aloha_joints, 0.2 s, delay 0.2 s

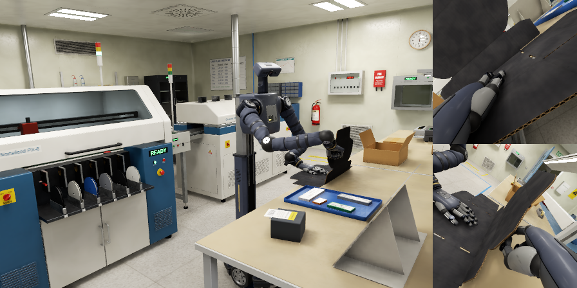R joints 52 24 -28 62 86 -92 -68, 600 -163 980, -6 21 -98, 5 98 21, 0, tips 32 78 94, 28 110 122, 5 40 64, -10 37 59, -22 37 55. L joints 23 21 -85 103 -38 -81 91, 420 8 795, 43 0 -90, -90 0 -43, 31, tips 57 -103 74, 27 -144 95, 5 -155 100, -18 -146 96, -40 -123 84. Torso joints 762. Base. Camera 1244 -1836 1428, -65 73 -19, 75 66 -3
[0.404, 0.370, -1.486, 1.804, -0.657, -1.414, 1.597, 0.32, 0.057, -0.103, 0.074, 0.027, -0.144, 0.095, 0.005, -0.155, 0.100, -0.018, -0.146, 0.096, -0.040, -0.123, 0.084, 0.907, 0.424, -0.493, 1.076, 1.502, -1.604, -1.192, 0.00, 0.032, 0.078, 0.094, 0.028, 0.110, 0.122, 0.005, 0.040, 0.064, -0.010, 0.037, 0.059, -0.022, 0.037, 0.055, 0.762, 0.000, 0.000, 0.000]

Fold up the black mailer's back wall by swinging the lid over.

[0.409, 0.372, -1.473, 1.795, -0.589, -1.398, 1.577, 0.28, 0.059, -0.103, 0.075, 0.027, -0.141, 0.099, 0.005, -0.149, 0.104, -0.018, -0.139, 0.104, -0.040, -0.122, 0.086, 0.820, 0.445, -0.619, 1.332, 1.347, -1.618, -0.928, 0.00, 0.033, 0.078, 0.094, 0.029, 0.111, 0.121, 0.005, 0.040, 0.064, -0.010, 0.037, 0.058, -0.022, 0.037, 0.055, 0.761, 0.000, 0.000, 0.000]
